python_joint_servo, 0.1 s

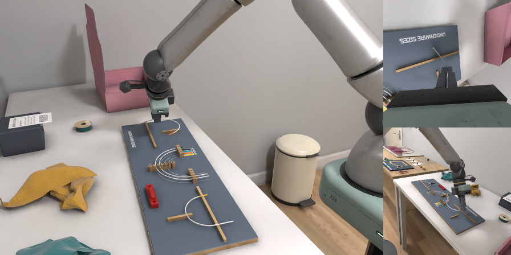R joints 50 37 11 98 -53 41 8, 416 -475 904, -9 -50 -86, -16 -85 51, 3. Torso joints 490. Camera 685 433 1329, -35 -83 -44, -92 39 -1
arm.servo_j([0.877, 0.644, 0.184, 1.715, -0.931, 0.715, 0.143])
arm.gripper.move(0.003)
torso.move(0.490)

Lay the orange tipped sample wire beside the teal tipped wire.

arm.servo_j([0.892, 0.602, 0.199, 1.790, -0.979, 0.625, 0.071])
arm.gripper.move(0.000)
